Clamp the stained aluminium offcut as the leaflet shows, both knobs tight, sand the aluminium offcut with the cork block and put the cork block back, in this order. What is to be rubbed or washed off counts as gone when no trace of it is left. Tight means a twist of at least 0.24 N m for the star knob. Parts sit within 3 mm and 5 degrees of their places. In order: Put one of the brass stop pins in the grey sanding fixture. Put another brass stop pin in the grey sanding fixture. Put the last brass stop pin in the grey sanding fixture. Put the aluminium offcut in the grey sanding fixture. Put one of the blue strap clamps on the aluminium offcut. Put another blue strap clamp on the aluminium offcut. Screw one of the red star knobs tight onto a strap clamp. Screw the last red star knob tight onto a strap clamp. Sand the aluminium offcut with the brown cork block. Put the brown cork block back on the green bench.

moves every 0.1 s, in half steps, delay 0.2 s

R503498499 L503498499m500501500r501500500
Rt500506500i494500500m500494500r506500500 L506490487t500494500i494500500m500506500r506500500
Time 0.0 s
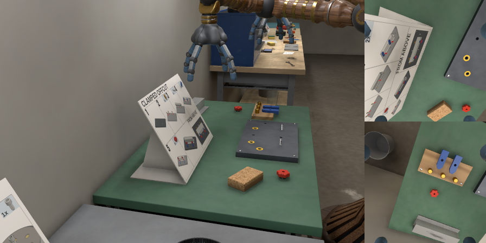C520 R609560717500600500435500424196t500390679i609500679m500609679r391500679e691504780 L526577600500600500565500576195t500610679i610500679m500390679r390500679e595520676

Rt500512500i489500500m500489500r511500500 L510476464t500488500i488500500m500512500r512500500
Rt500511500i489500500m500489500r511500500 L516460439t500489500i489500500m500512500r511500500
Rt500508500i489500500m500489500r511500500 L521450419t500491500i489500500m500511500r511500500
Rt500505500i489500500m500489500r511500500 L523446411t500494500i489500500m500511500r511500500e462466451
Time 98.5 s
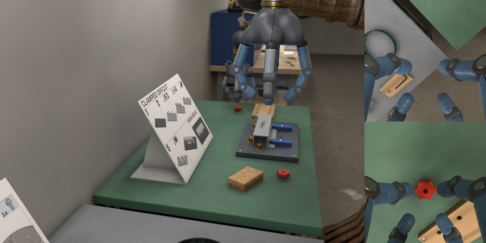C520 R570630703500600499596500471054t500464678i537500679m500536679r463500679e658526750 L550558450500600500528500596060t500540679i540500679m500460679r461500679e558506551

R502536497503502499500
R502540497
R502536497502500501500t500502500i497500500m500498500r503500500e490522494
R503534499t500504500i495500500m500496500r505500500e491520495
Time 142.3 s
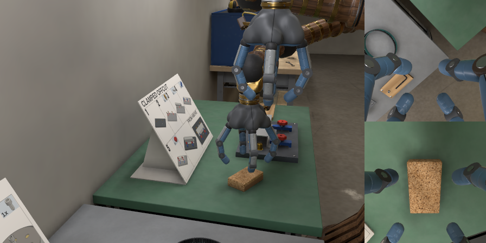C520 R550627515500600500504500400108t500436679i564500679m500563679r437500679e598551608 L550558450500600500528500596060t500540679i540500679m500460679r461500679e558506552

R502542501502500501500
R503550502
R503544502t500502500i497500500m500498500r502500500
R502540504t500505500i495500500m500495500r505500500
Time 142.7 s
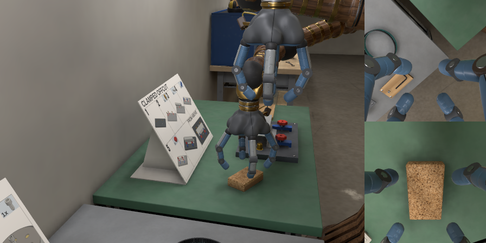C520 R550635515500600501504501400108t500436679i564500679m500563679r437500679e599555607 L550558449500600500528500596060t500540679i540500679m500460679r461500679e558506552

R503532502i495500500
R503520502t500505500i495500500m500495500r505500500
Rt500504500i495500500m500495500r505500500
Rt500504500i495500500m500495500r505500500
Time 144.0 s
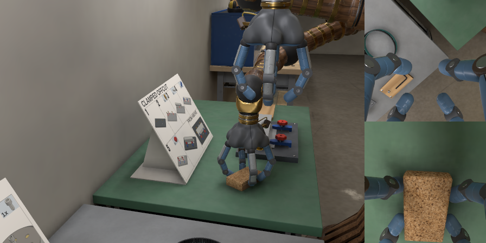C520 R550642515500600501504501400071t500452677i541514674m510542674r458488674e601559606 L550558449500600500528500596060t500540679i540500679m500460679r461500679e558506552

Ri472470487m482471487r529524486
Rt500526489i472468486m481471487r529525486
R503496502i472465486m480471487r529527486
Ri472464485m479471486r529528485
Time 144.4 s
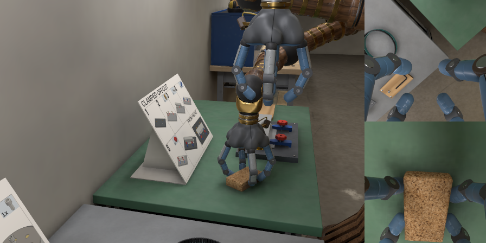C520 R550642515500600501504501400072t500452677i542514675m510543675r459489675e601559606 L550558450500600500528500596060t500540679i540500679m500460679r461500679e558506552

Rm478470486r530529484
Ri471464485m477470485r530531484
hold
Rm475469484
R504486505e497488501
R506468506499498502500t501525489i472464485m474469484
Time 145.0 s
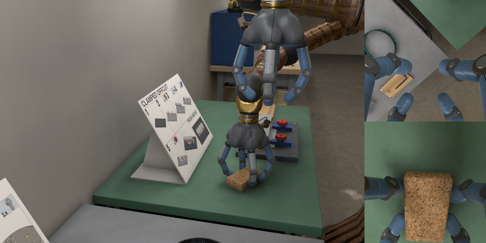C520 R550642515500600501504501400072t500452676i542514675m509543675r458490675e601558606 L550558450500600500528500596060t500540679i540500679m500460679r461500679e558506552

R508456514
R512454526498496499500t501525489m473469483
R517452545499492497500
R524452566501490498500t501525489i473464486m471469483
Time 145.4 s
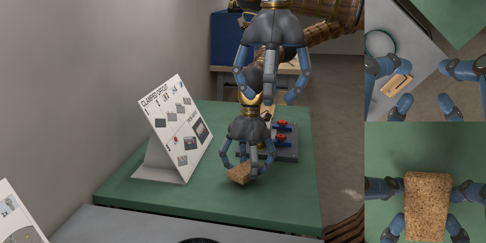C520 R552634518499600500506500400072t500452676i542514675m508543676r458490675e598556612 L550558449500600500528500596060t500540679i540500679m500460679r461500679e558506552

R529452580500488500500e478496592
R531452589501488498500e482494596
R531454591501486498500e486494592
R534458591502486497500e492494591
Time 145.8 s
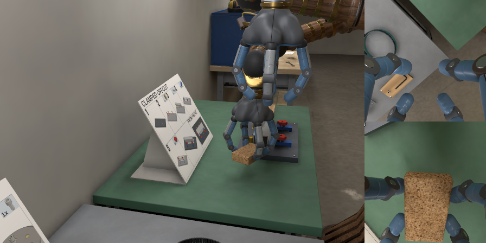C520 R557624534498600499514499401071t500453676i542514675m508543676r458490675e593555633 L550558450500600500528500596060t500540679i540500679m500460679r461500679e558506552

R534460591502486497500e497496590
R533466592502486497500t501525490m471468482e501496587
R535476596502486497500e506498590
R534484598502486497500
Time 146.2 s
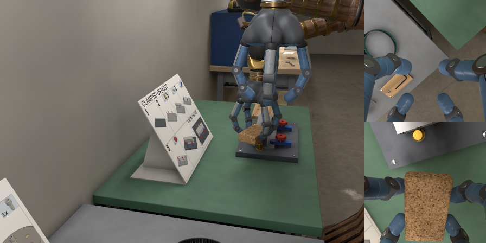C520 R564616553498600499524499403071t500453676i541514675m507544676r458490675e592554654 L550558449500600500528500596060t500540679i540500679m500460679r461500679e558506552

R536492599501486498500
R536502599501484498500
R536510599502484497500e530512590
R534514598502486497500e533508588
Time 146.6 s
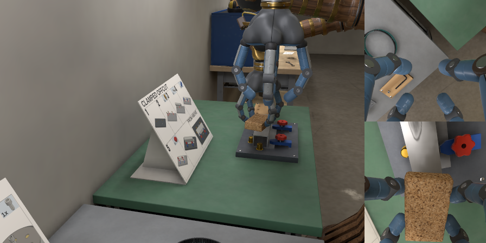C520 R571614574498600499535499406071t500453676i541514675m507544676r458490675e597557676 L550558450500600500528500596060t500540679i540500679m500460679r461500679e558506551

R534514598501486498500t501524489i473464485m472467481e540510589
R535516596501486498500t501525489e543512587
R531514584501488498500t501525489
R523510563501490498500t501525489
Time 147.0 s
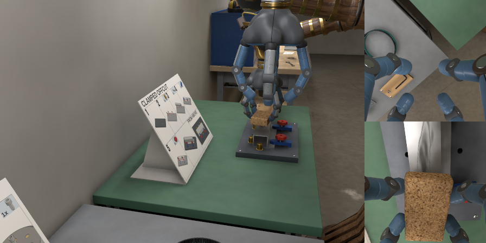C520 R579618597499600499546499411072t500453676i541514675m507544676r458490675e606559696 L550558450500600500528500596060t500540679i540500679m500460679r461500679e558506551

R514506539t501525489
R507502516t501524489
R502500504503500499500t501524489
R502498501t501524489
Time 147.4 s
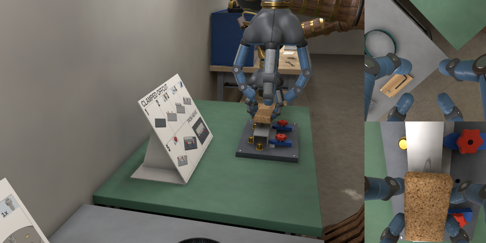C520 R582619604499600499549499413072t500453676i541515675m507544676r458489675e611560704 L550558450500600500528500596060t500540679i540500679m500460679r461500679e558506551

Rt501525489
R502502504500498500500t501525489
R502512504t501525489
R501520505500498500500t501525489r531532483
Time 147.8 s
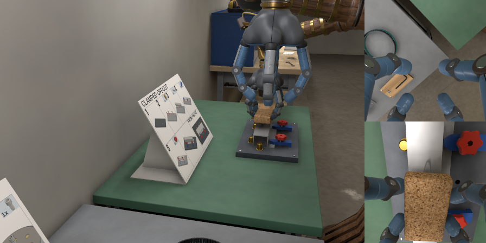C520 R582620604500600500550500413072t500452676i541515675m507544676r458489675e611560704 L550558449500600500528500596060t500540679i540500679m500460679r461500679e558506551

R503522507500496500500t501525489
R503520507500496500500t501525489
R503518507500496500500t501525489
R495514481t501525489i472463485
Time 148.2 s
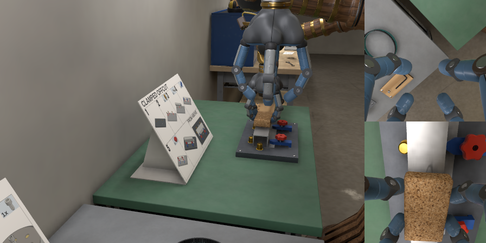C520 R582625605500600500552500415072t500452676i541515675m507544676r458489675e612562705 L550558450500600500528500596060t500540679i540500679m500460679r461500679e558506551

R485506435t501525489e464500439
R477506399t501525490e446496407
R472506387t501525489r530533484e446496395
R485506435t501525489
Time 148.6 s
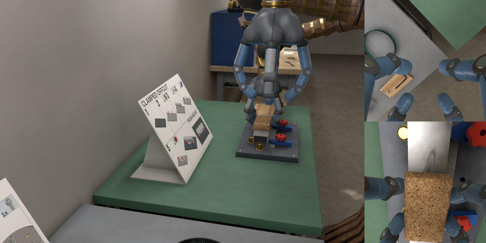C520 R577625591500600500552499415072t500452676i541515675m507544676r458489675e606562694 L550558450500600500528500596060t500540679i540500679m500460679r461500679e558506551

R511506525t501526489
R529506592t501526489
R535506617t501526489
R535506617t502526489e559498599
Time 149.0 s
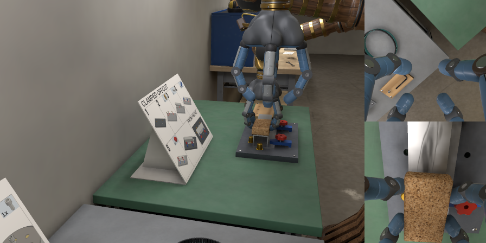C520 R578625594500600499553500415072t500452676i541515675m507544676r457489675e607562695 L550558449500600500528500596060t500540679i540500679m500460679r461500679e558506551

R532506613t502525489
R532506610t502525489
R533506611t502525489
R520506563t502526489
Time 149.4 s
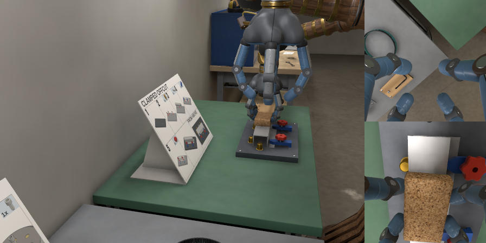C520 R585625618499600499553499415072t500453676i540516674m506545676r457489675e622562716 L550558449500600500528500596060t500540679i540500679m500460679r461500679e558506551

R497506477t502525489
R478506412t502526489e428502422
R472506387t502526489e419502402
R471506385t502526489e427504400
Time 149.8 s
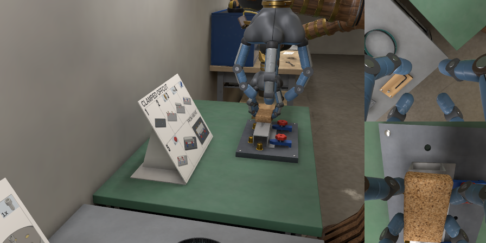C520 R584625615500600499552499415072t500452676i540516674m506544676r457488675e621562715 L550558450500600500528500596060t500540679i540500679m500460679r461500679e558506551

R473506386t502526489e435504398
R476506390t502526489e443502398
R476506390t502526488e449502395
R488506439t502526488e474502442
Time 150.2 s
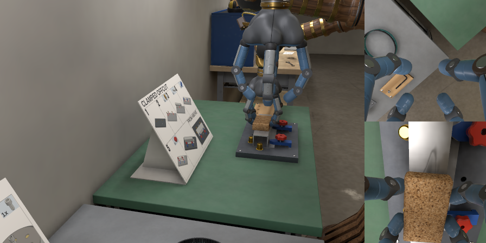C520 R577625591500600500552500415072t500452676i540516674m506544676r457488675e606562694 L550558450500600500528500596060t500540679i540500679m500460679r461500679e558506551

R511506525t502526488e512504523
R527506591t502526488e543508584
R533506616t502526488e556506601
R535506617t502526488e561502597
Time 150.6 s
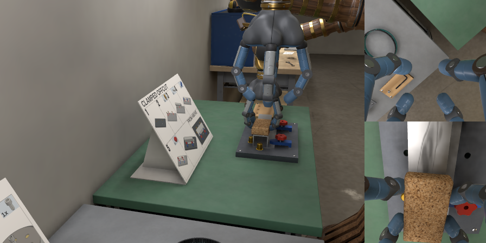C520 R578625594500600499553500415072t500453676i540516674m506544676r457488675e607562695 L550558449500600500528500596060t500540679i540500679m500460679r461500679e558506551

R533506611t502526489r531533484e564498595
R533506608t502526489
R533506611t502526489
R520506563t502526489
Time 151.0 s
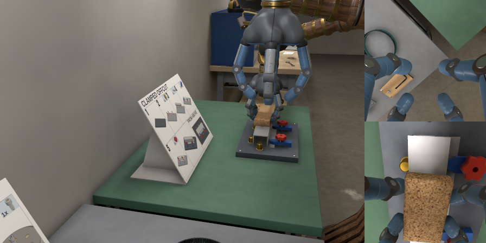C520 R585625618499600499553499415072t500453676i540517674m505545676r457488675e622562716 L550558450500600500528500596060t500540679i540500679m500460679r461500679e558506551

R497506477t502526489
R478506412t502526489
R472506387t502526489
R471506385t502526489e427504400
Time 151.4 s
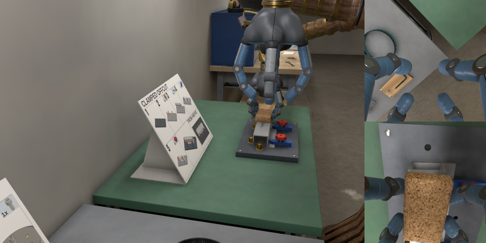C520 R584625615500600499552499415072t500453676i540516674m505545676r457488675e621563715 L550558450500600500528500596060t500540679i540500679m500460679r461500679e558506551

R475506387t502526489e433498399
R476506390t502526488e441498397
R476506390t502526488e449502395
R482506414t502526488e463500417
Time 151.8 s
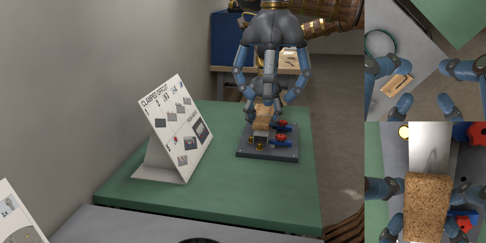C520 R578625594500600500552500415072t500453676i540516674m505544676r457488675e606562694 L550558449500600500528500596060t500540679i540500679m500460679r461500679e558506551

R494506456t502526488
Rt502526488
Rt502526488
Rt502526488
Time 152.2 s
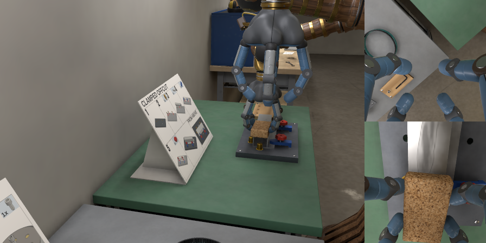C520 R575625582500600499552500415072t500453676i540516674m505544676r457488675e601562683 L550558450500600500528500596060t500540679i540500679m500460679r461500679e558506551

R509506524t502526488
R521506569t502526488
R530506605t502526488
R533506616t502526488i474462486e554502600
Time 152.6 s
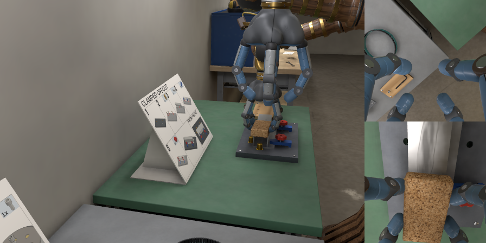C520 R577626588499600499553500415072t500453676i539517674m505545676r457488675e604563689 L550558449500600500528500596060t500540679i540500679m500460679r461500679e558506551

R534506614t502526488e558496598
R533506611t502526488e563496594
R533506611t502526488
R533504611t502526488
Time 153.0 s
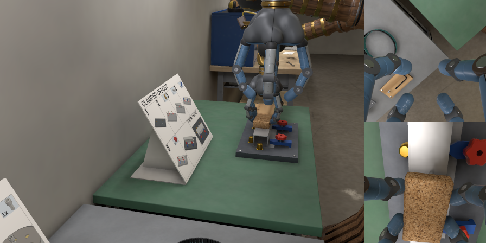C520 R583626612499600498552499415072t500453676i539517674m504545676r457488675e618562711 L550558450500600500528500596060t500540679i540500679m500460679r461500679e558506551

Rt502526488
R497506477t502526488
R478506412t502526488
R470506386t502526488e419502402
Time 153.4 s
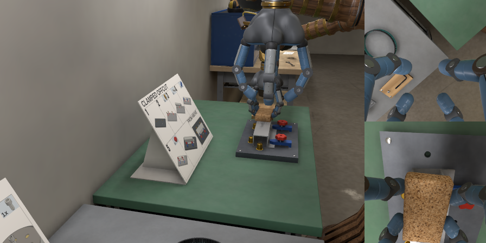C520 R587626623499600499552499415072t500453676i539517674m504545676r457488675e625563720 L550557450500600500528500596060t500540679i540500679m500460679r461500679e558506551

R471506385t502526488e425500399
R475506387t502526488e434502397
R477504388t502526488e441502397
R476504390t502526488e447500394
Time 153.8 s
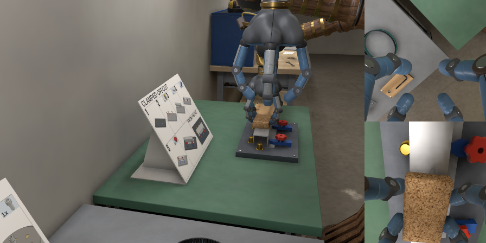C520 R580626600500600500552500415072t500453676i539517674m504545675r457488675e609562699 L550558449500600500528500596060t500540679i540500679m500460679r461500679e558506551

R488506439t502526488
R511506525t502526488
R527504591t502526488
R535504617500500500500t502526488e556504601
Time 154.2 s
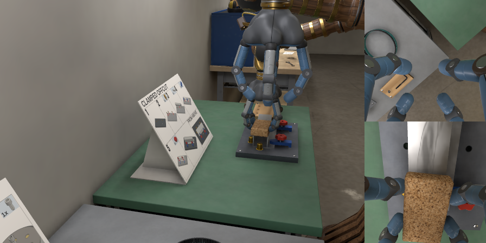C520 R577626588500600500553500415072t500453676i539517674m504545675r457488675e604562689 L550558449500600500528500596060t500540679i540500679m500460679r461500679e558506551

R535506617t502526488e559498599
R533506611t502526488e562496591
R533504608t502526488
R533504611t501526488
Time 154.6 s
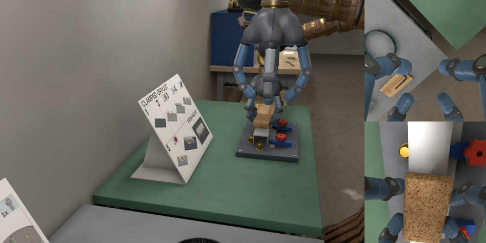C520 R584626615499600498553499415072t500453676i539517674m504545676r456488675e618563711 L550558450500600500528500596060t500540679i540500679m500460679r461500679e558506551

R520506563t501526488
R497506477t501526488
R478504412t501526488
R470504386t501526488e417502401
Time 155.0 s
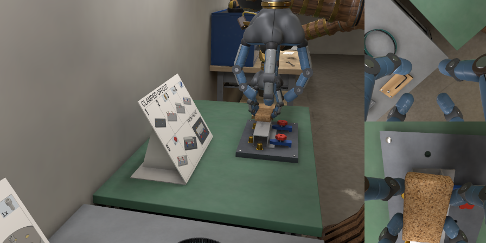C520 R586626621499600499553499415072t500453676i539517674m504545676r456488675e626563720 L550557450500600500528500596060t500540679i540500679m500460679r461500679e558506551

R471506385t501526488i475461486e424500398
R475506387t501526488e434500397
R476504390t501526488e442502395
R476504390t501526488e447500394
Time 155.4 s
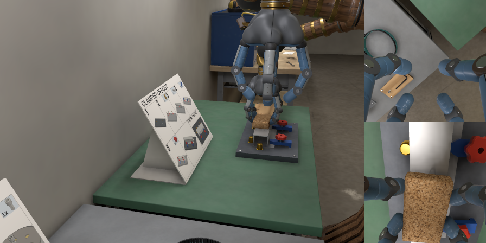C520 R579626599500600500552500415072t500453676i539517674m504545675r457488675e609563699 L550558449500600500528500596060t500540679i540500679m500460679r461500679e558506551

R488506439t501526488i475461487
R511506525t501526488
R529504592t501526488
R535504617t501526488e555504599
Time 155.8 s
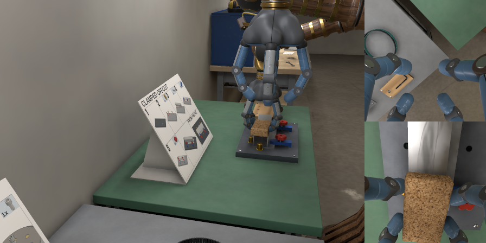C520 R577626588499600500553500415072t500453676i539517674m504545675r456488675e604563690 L550558449500600500528500596060t500540679i540500679m500460679r461500679e558506551

R533506616t501526488e559498596
R533504611t501526488e562496591
R534504609t501526488e568496588
R532506610t501526488i476461487e576494588
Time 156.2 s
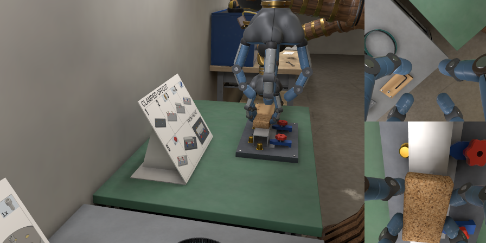C520 R583626612499600499553499415072t500453676i539517674m504545676r456488675e618563711 L550558450500600500528500596060t500540679i540500679m500460679r461500679e558506551

R520506563t501526488
R497504477t501526488
R478504412t501526488
R472506387t501526488
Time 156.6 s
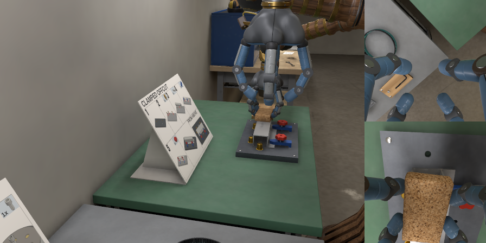C520 R587626623499600498553499415072t500453676i539517674m504545676r456488675e625562720 L550557450500600500528500596060t500540679i540500679m500460679r461500679e558506551

R473506386t501526488
R475504387t501526488e434502397
R476504390t501527488e439496396
R476506390t501527488e446496395
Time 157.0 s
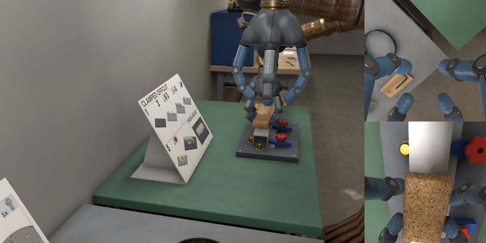C520 R579626596500600499552500415072t500453676i539517674m504545675r456487675e610563699 L550558449500600500528500596060t500540679i540500679m500460679r461500679e558506551

R482506414t501527488
R494504456t501527488
Rt501527488
R502506501t501527488
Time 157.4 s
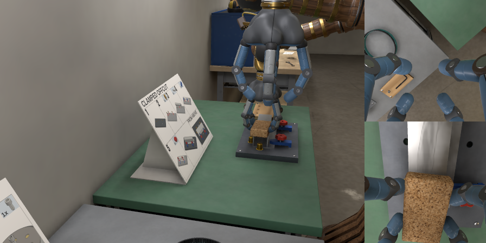C520 R575625582500600500552500415072t500453676i539517674m504545675r456487675e601562683 L550558449500600500528500596060t500540679i540500679m500460679r461500679e558506551

Rt501527488
R511504525t501526488
R521506569t501526488
R530506602t501527487e545504592
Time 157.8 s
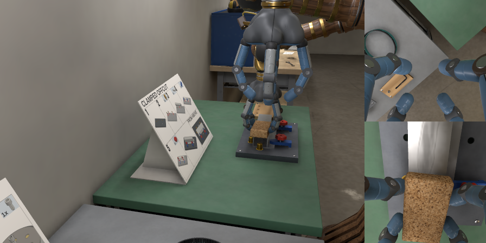C520 R576626586499600499553500415072t500453676i539517674m503545676r456488675e602563685 L550558449500600500528500596060t500540679i540500679m500460679r461500679e558506551

R533504616t501526488e552500599
R533504616t501526487e559500596
R533504611t501526487e564500592
R533506611t501527487e570496589
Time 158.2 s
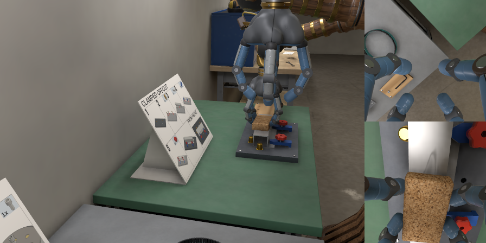C520 R582626606499600498553499415072t500453675i539517674m503545676r456488675e614563706 L550558450500600500528500596060t500540679i540500679m500460679r461500679e558506551

R533504611t501526488
R520504563
R497504477
R479504410
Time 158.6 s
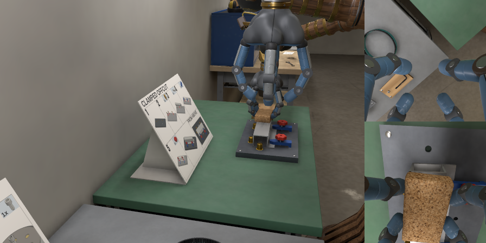C520 R587626626499600498552499415072t500453675i539517674m503545676r456487675e628563723 L550558450500600500528500596060t500540679i540500679m500460679r461500679e558506551

R470504386
R471504385e424500398
R474504388e431498398
R476504390e439498396
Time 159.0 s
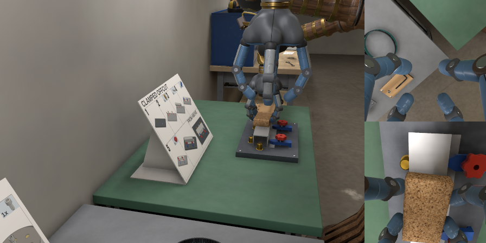C520 R581626605500600499552499415072t500453675i539517674m503545675r456487675e613563705 L550558449500600500528500596060t500540679i540500679m500460679r461500679e558506551

R476504390e447498394
R488504439
R512504526
R529506592
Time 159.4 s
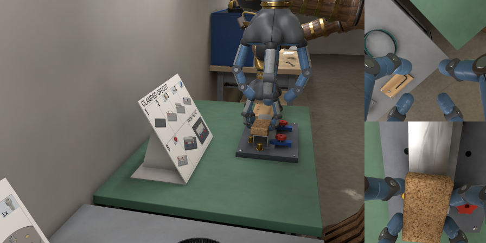C520 R576626585500600500553500415072t500453675i539517674m503545675r456487675e603562686 L550558449500600500528500596060t500540679i540500679m500460679r461500679e558506551

R533504616e554504600
R533504616e557498595
R532504613e562496591
R533504611e568496588
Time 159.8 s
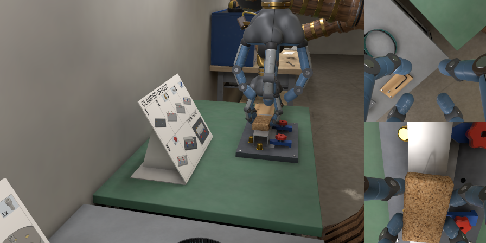C520 R582626607499600498553499415072t500453675i539517674m503545676r456488675e614564706 L550558450500600500528500596060t500540679i540500679m500460679r461500679e558506552

R533504611e576494588
R521504562
R496504476
R478504409
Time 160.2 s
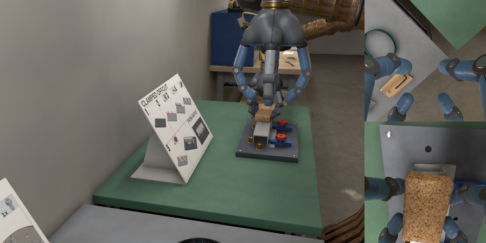C520 R587626626499600498552499415072t500453675i539517674m503545676r456487675e628563723 L550558450500600500528500596060t500540679i540500679m500460679r461500679e558506551

R472504387
R473504386e425500399
R474504388e433498399
R476504390e439498396
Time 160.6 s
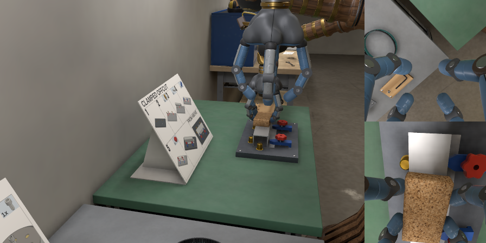C520 R581626605500600499552499415072t500453675i539517674m503545675r456487675e613564705 L550558449500600500528500596060t500540679i540500679m500460679r461500679e558506551

R476504390e447500394
R488504439e472500439
R511504525e512502523
R529504592t501527488i477461488m476467483e541504583
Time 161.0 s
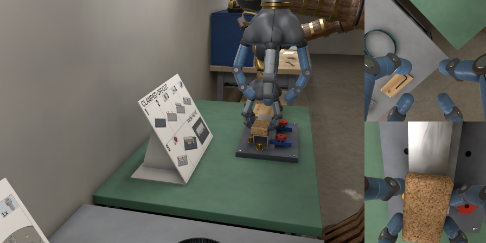C520 R576626585500600500553500415072t500453675i539517674m503545675r456487675e603563686 L550558449500600500528500596060t500540679i540500679m500460679r461500679e558506551

R535504617
R533504616
R533504611
R532504610
